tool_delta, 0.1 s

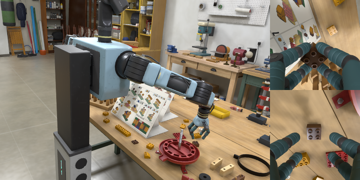R 413 648 1147, -1 99 14, -100 0 -9, 45, tips 19 -31 131, 19 30 131, -19 30 131, -19 -30 131. L -95 501 1501, 0 100 0, -96 0 -27, 6, tips 19 8 131, 19 -14 131, -19 -11 130, -19 10 130. Base. Camera 1501, 2 33 94, 100 -7 0

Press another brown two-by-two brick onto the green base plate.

R487499531500500499501t500500499i500500500m500500500r500500500 L500500500500500500494t498486493i502523488m503517491r503485493 B500500500
